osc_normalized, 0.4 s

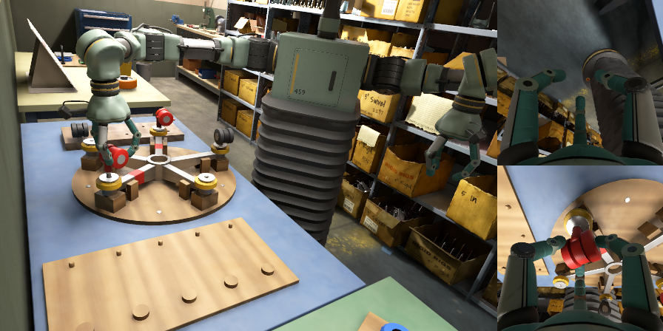R 564 -410 155, -3 7 -100, -96 -28 1, 50, tips 0 -33 146, 28 16 146, -30 17 146. L 365 356 220, 0 0 -100, 61 -79 0, 52, tips 0 34 147, 29 -17 147, -30 -17 147. Base. Camera 1223 77 523, -88 -20 -42, -28 95 12

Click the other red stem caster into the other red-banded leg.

[0.000, 0.003, -0.163, 0.017, 0.033, 0.000, 0.51, 0.000, 0.007, -0.006, 0.000, 0.000, -0.006, 0.007, 0.000, -0.013, -0.003, 0.003, 0.001, 0.000, 0.000, 0.000, 0.27, 0.000, 0.000, 0.000, 0.000, 0.000, 0.000, 0.000, 0.000, 0.000, 0.000, 0.000, 0.000]
